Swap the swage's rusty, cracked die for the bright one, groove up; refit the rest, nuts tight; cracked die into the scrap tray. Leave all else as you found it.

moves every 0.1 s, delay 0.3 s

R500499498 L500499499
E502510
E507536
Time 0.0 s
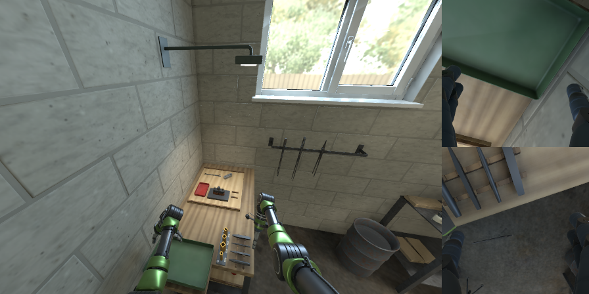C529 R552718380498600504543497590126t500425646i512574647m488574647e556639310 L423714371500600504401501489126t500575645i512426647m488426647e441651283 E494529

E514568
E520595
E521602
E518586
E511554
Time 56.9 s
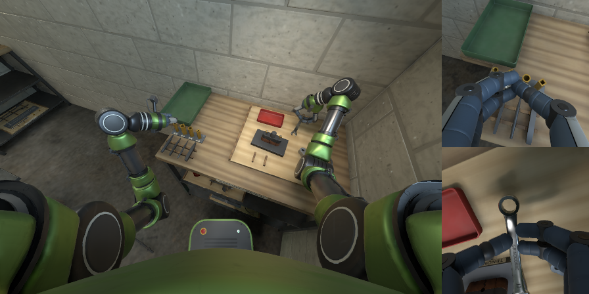C558 R604647386502600504580501440004t500488628i512509630m488509631e583629304 L443617361513567573599500483000t500503644i512496646m488496646e433650276 E500558

R496497499
hold
hold
hold
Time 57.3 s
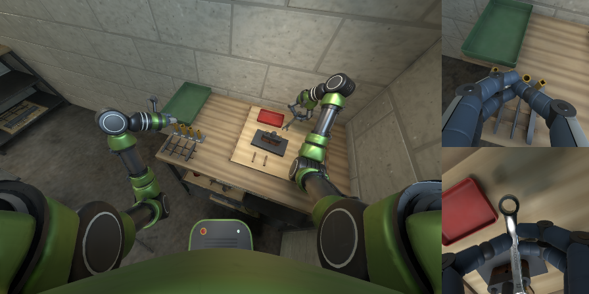C558 R596641386501600503572502430004t500488628i512509630m488509631e579631304 L443617361513567573599500483000t500503644i512496646m488496646e433650276 E500558

R499497499 L499498499
R500493499e500493502 L499493499e500494500
R500485499e500486501 L499486499e500487500
R500477499e500477501 L500478499e500478500
R500470498e500472502 L500471498e499473502
R499465498e501469503 L500465498e499470505
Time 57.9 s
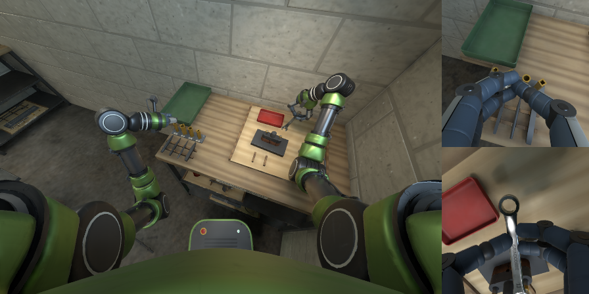C558 R596641386501600503571502430004t500488628i512509630m488509631e578631304 L443617361513567573599500483000t500503644i512496646m488496646e433650276 E500558

R499464498e501468503 L499464498e498469506
R499466499e500468503 L499467499e499470504
R499469499e500469502 L499470499e500471501
R500470499e500470501 L500471499e500471500
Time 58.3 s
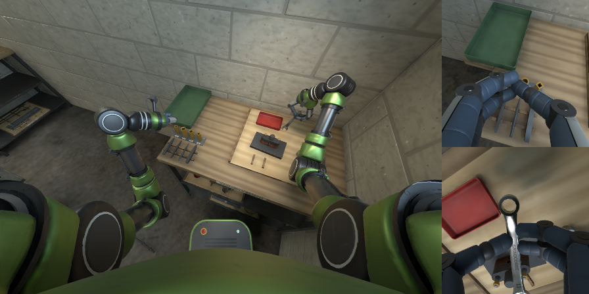C558 R596640386501600503572502430004t500488628i512509630m488509631e579630304 L443616361513567573599500483000t500503644i512496646m488496646e433650277 E500558

R500471499e500470501 L500471499e500471500
R500471499e500470501 L500471499e500471499
R499471499e500470501 L499471499e500471499
R499469499e500469501 L499470499e500470500
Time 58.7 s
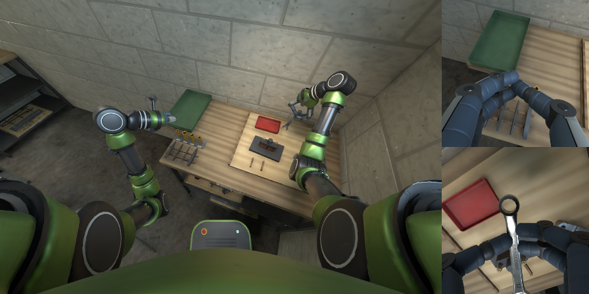C558 R596639386501600503572502430004t500488628i512509630m488509631e579630304 L443616361513567573599500483000t500503644i512496646m488496646e432649277 E500558

R499469499e500469501 L499470499e500470500
R499470498e500469501 L500470498e500470499
R500473498e499471500 L500474498e501472496
R500479498e499475499 L500480498e502476494
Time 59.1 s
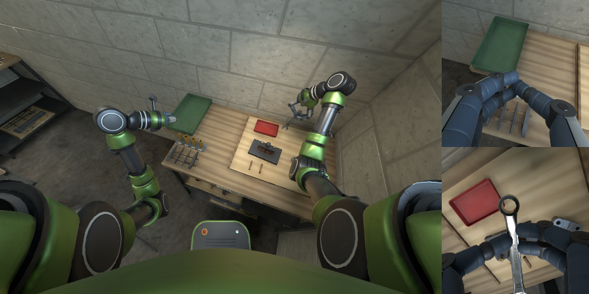C558 R596640386500600503572502430004t500488628i512509630m488509631e579630304 L443616361513567573599500483000t500503644i512496646m488496646e432649277 E500558

L499488499
L499494499
hold
hold
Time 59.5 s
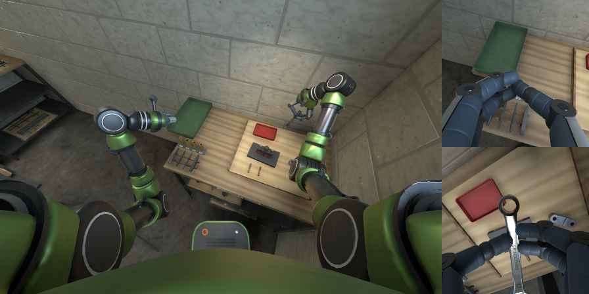C558 R596641386501600503572502430004t500488628i512509630m488509631e578630304 L443617361513567573599500483000t500503644i512496646m488496646e433650276 E500558

R499509500 L507503499501501500500
R499522499 L516509498502503499500
R499541499 L530518496502505499500
R500554499 L542526495503506499500
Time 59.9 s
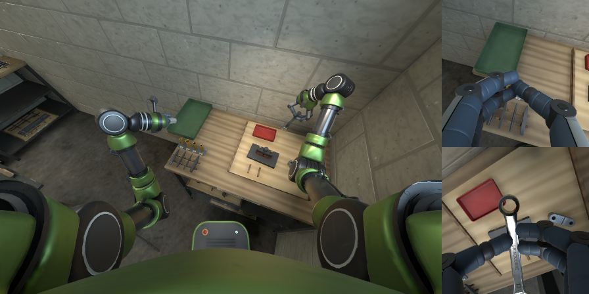C558 R596642386500600503571502430004t500488628i512509630m488509631e578631304 L443618361513567573599500483000t500503644i512496646m488496646e433650276 E500558

R500563499 L553532495503507499500
R500567499 L559537495503508498500
R500568499500500500500 L562539495504509498500
R500567499 L562540495504509498500
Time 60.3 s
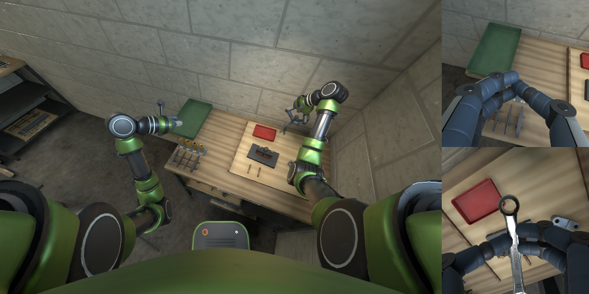C558 R596652386500600503572502430004t500488628i512509630m488509631e577634300 L451622361516566574598500479000t500503644i512496646m488496646e437652270 E500558

R499559499 L562540495504509498500
R499547499500500499500 L562540495504509498500
R499529499 L562540495504509498500
L563540495504510498500
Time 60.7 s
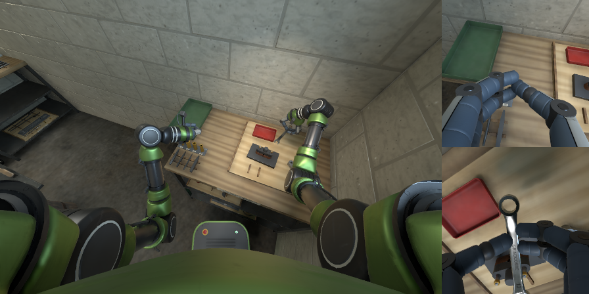C558 R596673386500600503572502430004t500488628i512509630m488509631e574638295 L470634360523563574596499470000t500503644i512496646m488496646e442655258 E500558

L563540495504510498500
L563540495503510497500
L563540495503509497500
L563540495503509497500
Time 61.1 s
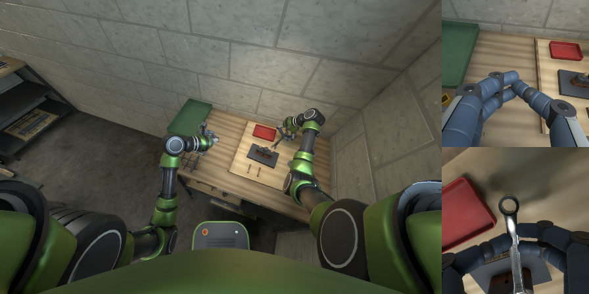C558 R596686386501600502572501430004t500488628i512509630m488509631e573640293 L490647359531559574592499462000t500503644i512496646m488496646e443655250 E500558

L563540495504509498500
L563540496504509498500
L563540496504510498500
L563539496504510497500
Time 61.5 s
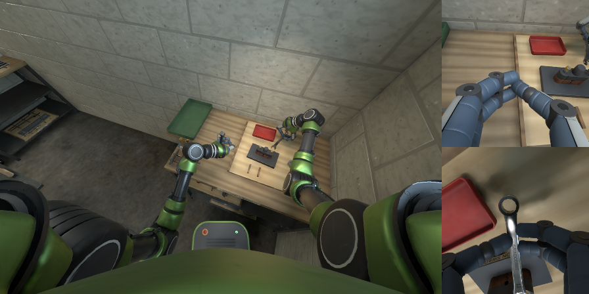C558 R596686386501600502572501430004t500488628i512509630m488509631e573640293 L510659358540556573588499453000t500503644i512495646m488495646e443656249 E500558

R499499499 L563539496503510497500
L563539496503509497500
L563539496503509498500
L561539496503509498500
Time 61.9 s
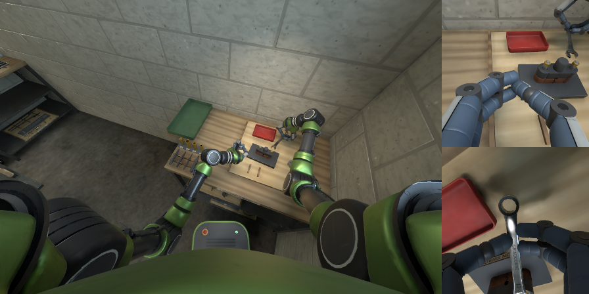C558 R596686386501600502572501430004t500488628i512509630m488509631e573640293 L530672357548552570583499444000t500503644i512496646m488495646e446655253 E500558

L550540497503507498500
L537539498502505498500
L520534499501503499500
L509526499
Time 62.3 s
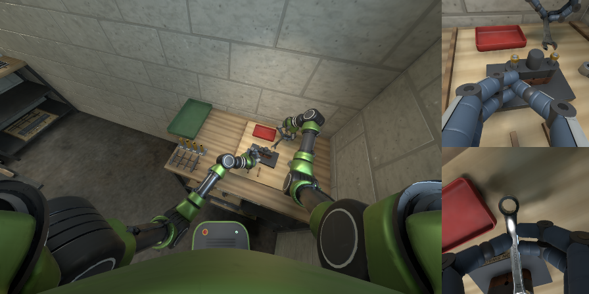C558 R596686386501600502572501430004t500488628i512509630m488509631e573640293 L550685355556549567577500436000t500503644i512496646m488496646e453654260 E500558

L502520499
L500515499
L499514498
hold
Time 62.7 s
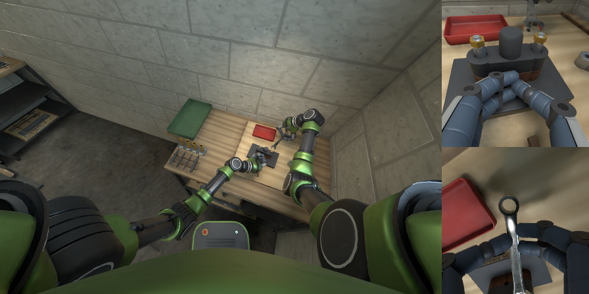C558 R595686386501600502572501430004t500488628i512509630m488509631e573640293 L560697355560547565574500433000t500503644i512495646m488495646e459652265 E500558

hold
L498514498
hold
hold
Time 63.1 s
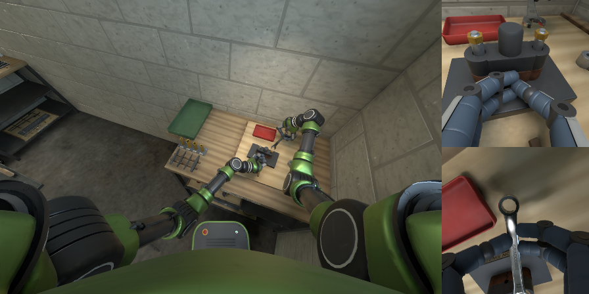C558 R596686387501600503572501430004t500488628i512509630m488509631e574640294 L561698357560545566574500433000t500503644i512496646m488496645e461651268 E500558

Lm500499501
Lt500500499
R501499501
R502499501
hold
Lt500499500
R500500500
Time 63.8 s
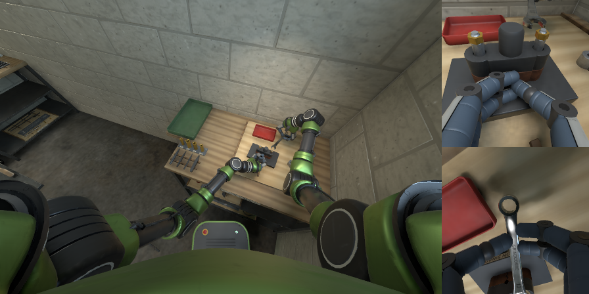C558 R596686387501600503572501430004t500488628i512509630m488509631e574640295 L561698357560544566574500433000t500504644i512496646m488497644e460651268 E500558

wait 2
R496500498499499500500
R494501496499498500500 Lm500498502
R492501494499497500500
R493501493
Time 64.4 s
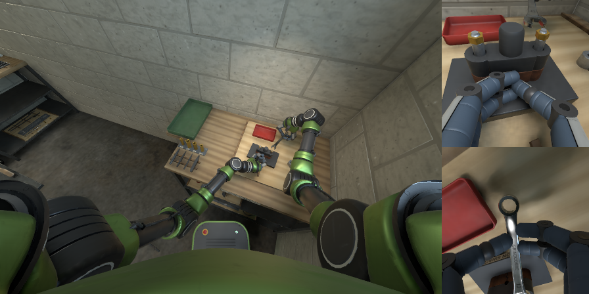C558 R596686387501600502572501430004t500488628i512509630m488509631e574639295 L561698357560544566574500433000t500504644i512496646m488497644e460651268 E500558

R494500492 Lt500499500
R495499491 Lt500500499
R496500491 Lt500500499
R496500490 Lt500500499
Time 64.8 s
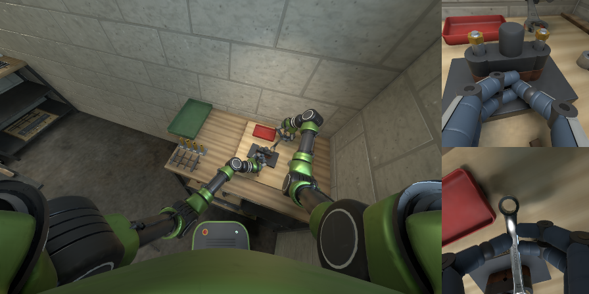C558 R594686385501600502573500432004t500488628i512509630m488509631e573640294 L561698357560544566574500433000t500504644i512496646m488497644e460651268 E500558

Lt500500501
R498500496 Lt500500501
hold
hold
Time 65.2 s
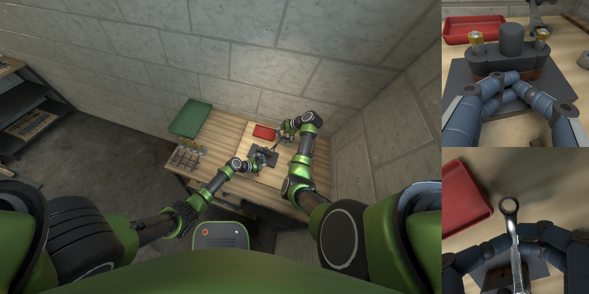C558 R592686382501600502573500432004t500488628i512509631m488509631e572642291 L561698357560544566574500433000t500505643i512496646m488497644e460651268 E500558

hold
R497500503500496500500
R494500505500493500500 Li500501500
R492499507500490500500
R490499508500489500500
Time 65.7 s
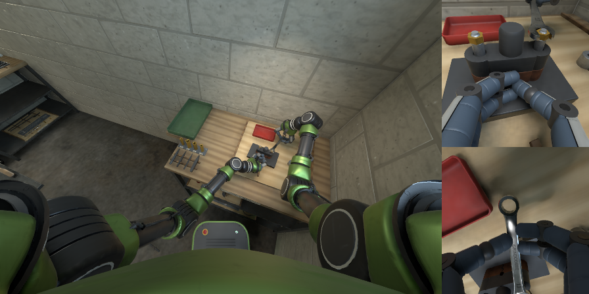C558 R592686382501600502573500432004t500488628i512509631m488509631e571643290 L561698357560544566574500433000t500505644i512496646m488497644e460651268 E500558

R490499508500488500500
R488499508500488501500
R490499507500491501500
hold
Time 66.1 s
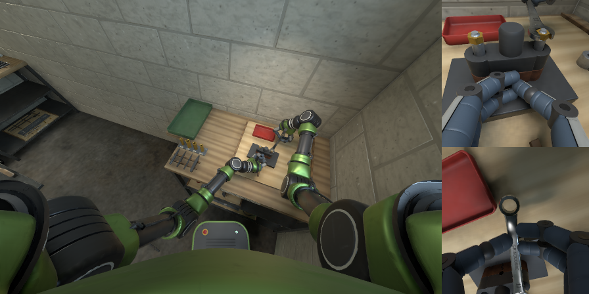C558 R590686383502600502579500439004t500489628i512509631m488509631e571641292 L561698357560544566574500433000t500505644i512497646m488497644e460651268 E500558

R496500503500497500500
hold
R498499501
Lt500499500
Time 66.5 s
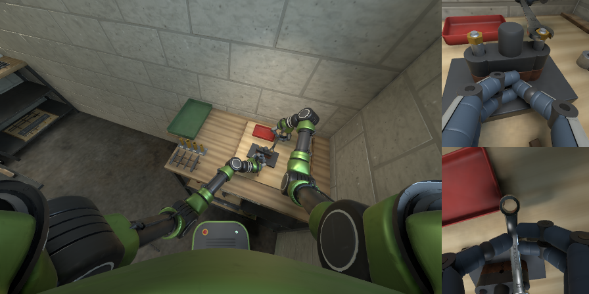C558 R588686385501600502585500447004t500489628i512509631m488509631e571640295 L560698357560545566574500433000t500505644i512497646m488496644e460651268 E500558

hold
R495500503500496501500m500485490
R490500505500491501500
R485499507500485500500
R482499508500482500500
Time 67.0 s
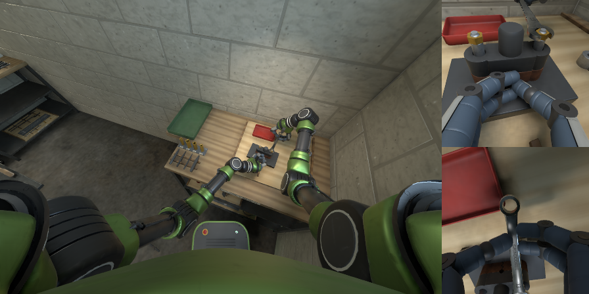C558 R588686385501600502585500447004t500489628i512509631m488509631e571640295 L560698357560545566574500433000t500505644i512497646m488496644e460651268 E500558

R481499508500480500500
R480500507500480501500
R485499505500484501500
R492499502500492500500
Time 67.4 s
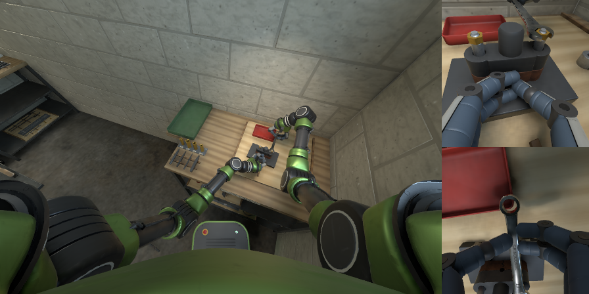C558 R584686387501600502592500460004t500489628i512509631m488509631e571638297 L560698357560545566574500433000t500505644i512497646m488497644e460651268 E500558

R499500503500499500500
R501500508
R501500513
R501499518
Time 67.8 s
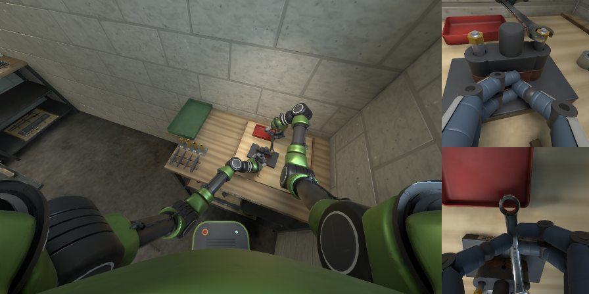C558 R580686388500600502597500474004t500489628i512509631m488509631e571636301 L561698357560545566574500433000t500505644i512497646m488497644e460651268 E500558

R501500516
hold
hold
R500499501 Lt500500499
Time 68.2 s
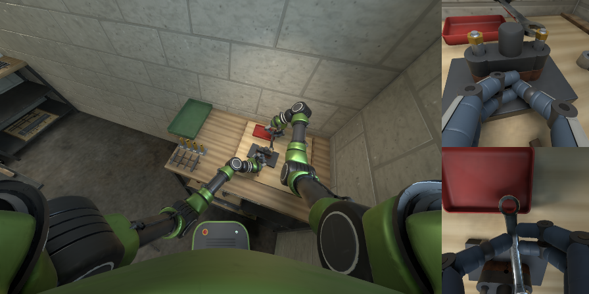C558 R580686392500600502596500473004t500489628i512509631m488509631e571634303 L561698357560544566574500433000t500505644i512497646m488497644e460651268 E500558

hold
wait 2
Lt500499500
R501500500
R501501500
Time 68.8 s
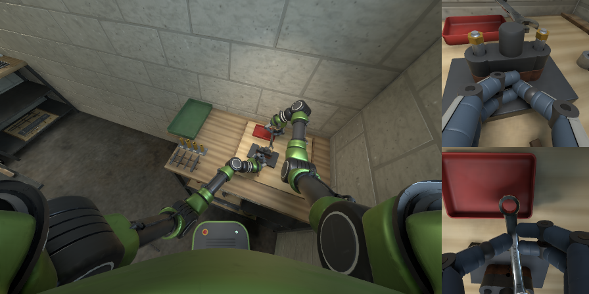C558 R580686394500600502596500473004t500489628i512509631m488509631e571632305 L561698357560544566574500433000t500505644i512497646m488497644e460651268 E500558

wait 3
R504491496500505500500
R509482491499511500500
R518480482499522500500
R525483474499532500500
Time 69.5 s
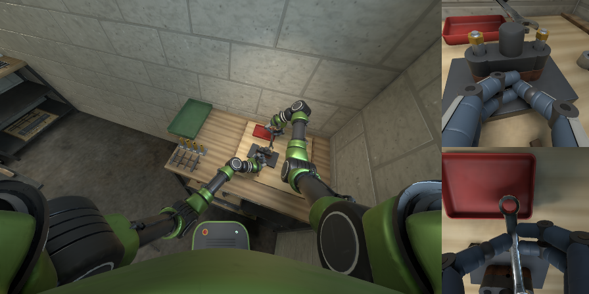C558 R580686394500600502596500473004t500489628i512509631m488509631e572632305 L561698357560544566574500433000t500505644i512497646m488497644e460651268 E500558

R530490468500539500500
R533494466500542500500
R534498466500542500500
R534501466500543500500
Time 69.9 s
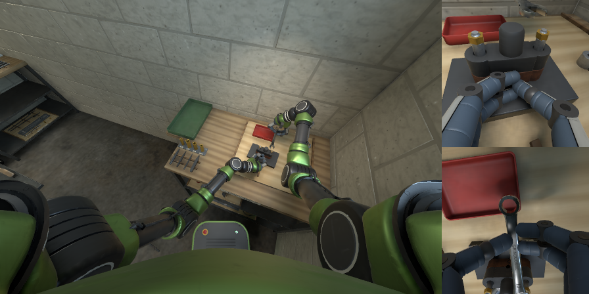C558 R585681390501600502590500455004t500489628i512509631m488509631e572636300 L561698357560544566574500433000t500505644i512497646m488497644e460651267 E500558

R534504467500542500500
R532508468499541500500
R526515474499533500500
R518520481499524499500
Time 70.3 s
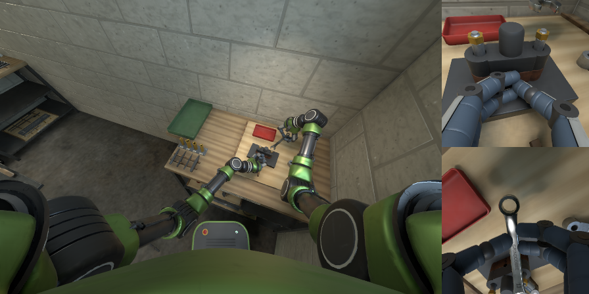C558 R595680379502600501560500420004t500489628i512509631m488509631e571644288 L561698357560544566574500433000t500505644i512497646m488497644e460651268 E500558

R510517489500513499500
R505511495
hold
hold
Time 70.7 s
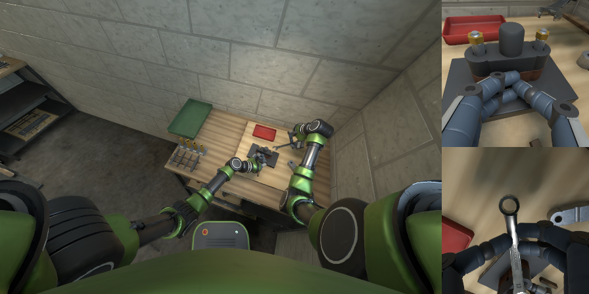C558 R604684370502600500526499403004t500489628i512509631m488509631e570648279 L561698357560544566574500433000t500505644i512497646m488497644e460651268 E500558

hold
hold
R497499498500501500500
R495499496499501500500
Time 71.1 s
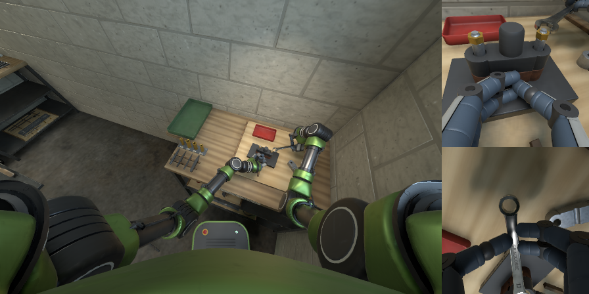C558 R605686369502600500520499402004t500489628i512509631m488509631e569649277 L561698357560544566574500433000t500505644i512497646m488497644e460651268 E500558

R493499495
R492499495
R491499495
R491500495
R493500496
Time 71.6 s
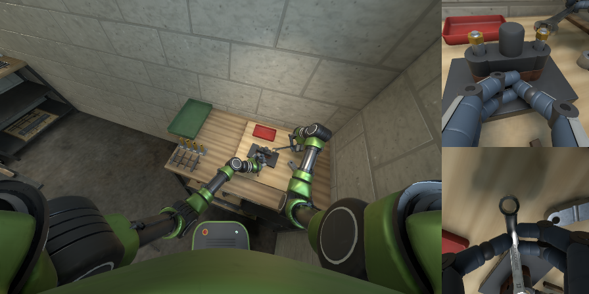C558 R604686368502600499520499402004t500489628i512509631m488509631e568649276 L561698357560544566574500433000t500505644i512497646m488497644e460651268 E500558

hold
hold
hold
hold
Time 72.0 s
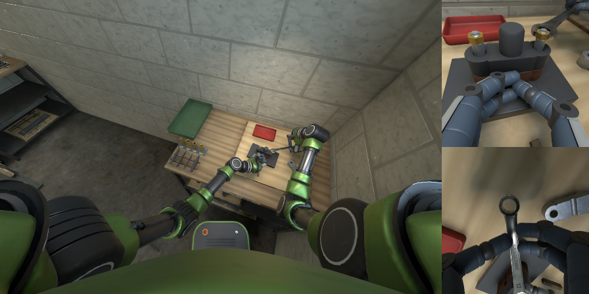C558 R601686367503600499520499402004t500489628i512509631m488509631e567650275 L561698357560544566574500433000t500505644i512497646m488497644e460651268 E500558

R499500504500496500500
R498500508500493500500
R497500511500489500500
R497499512500488500500
R496500512500488500500
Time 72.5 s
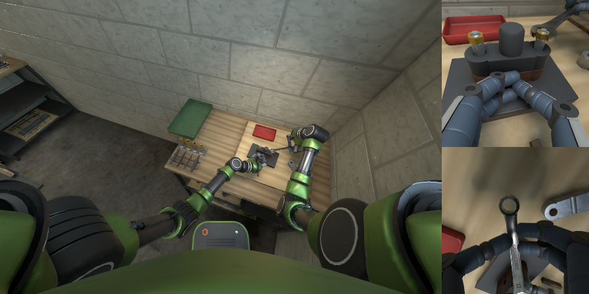C558 R601686367503600499520499402004t500489628i512509631m488509631e567650275 L561698357560544566574500433000t500505644i512497646m488497644e460651268 E500558

R496499512500489500500
R497500508500492500500
hold
hold
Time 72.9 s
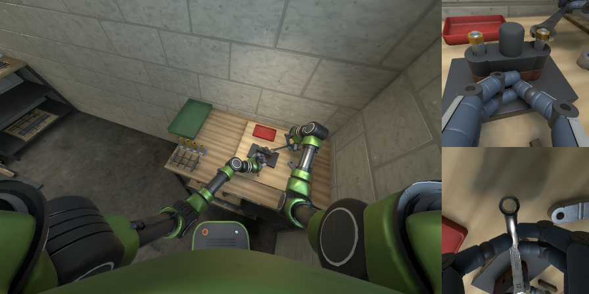C558 R600686370503600499532498405004t500489628i512509631m488509631e568649278 L561698357560544566574500433000t500505644i512497646m488497644e460651268 E500558

hold
hold
Lm500499502
R501500500
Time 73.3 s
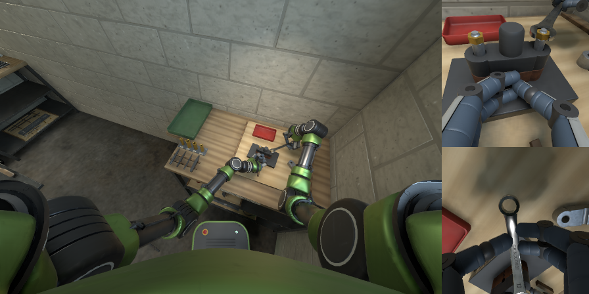C558 R599686372503600500539498408004t500489628i512509631m488509631e569648280 L561698357560544566574500433000t500505644i512497646m488497644e460651268 E500558

R505500503
R509500506t500517488i500485490 Lt500498500
R512500509
R513500509
R510500507
Lt500499499m500498502
hold
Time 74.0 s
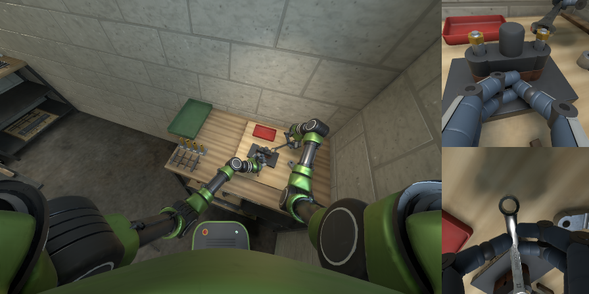C558 R602686374503600499538498408004t500489628i512509631m488509631e570647281 L561698357560544566574500433000t500505644i512497646m488497644e461651268 E500558

hold
hold
R496490503500498500500 Lt500499500
R491482507500496500500
R479479516500490501500
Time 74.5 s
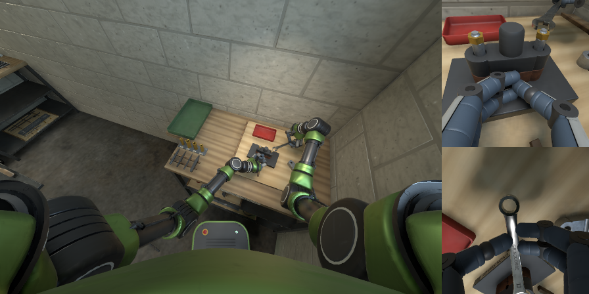C558 R604686375503600499538498408004t500489628i512509631m488509631e571646283 L561698357560544566574500433000t500505644i512497646m488497644e460651268 E500558

R468483524500485501500
R459490531500481501500
R456496534500479500500
R456502534500479500500
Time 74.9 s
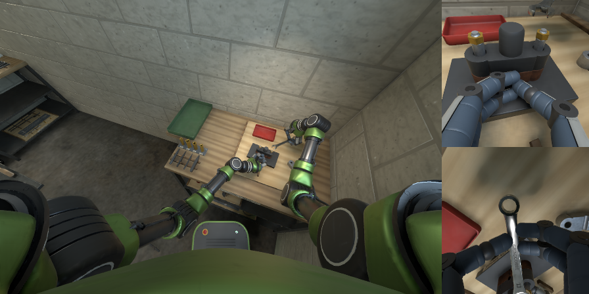C558 R600681378503600500543499410004t500489628i512509631m488509631e571645285 L561698357560544566574500433000t500505644i512497646m488497644e460651268 E500558

R458508532500480501500
R467515524500484501500
R478520516500489501500
R489516508
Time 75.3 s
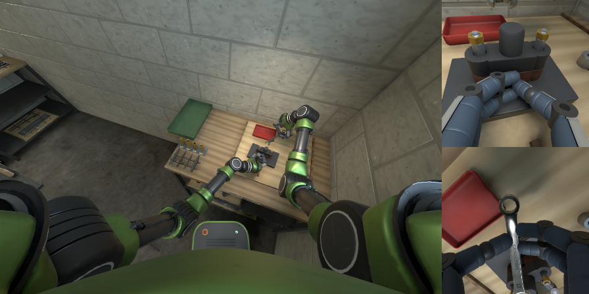C558 R587680388503600500562498422004t500489628i512509631m488509631e570641293 L561698357560544566574500433000t500505644i512497646m488497644e461651268 E500558

hold
hold
R500501500501500500500
hold
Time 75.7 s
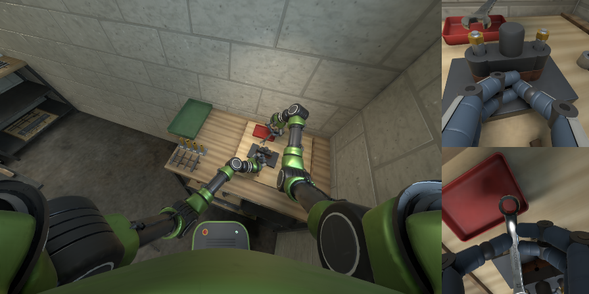C558 R580686393502600500571499430004t500489628i512509631m488509631e568638298 L561698357560544566574500433000t500505644i512497646m488497644e461651267 E500558

hold
hold
R499500500500498500500
R497500500500496500500
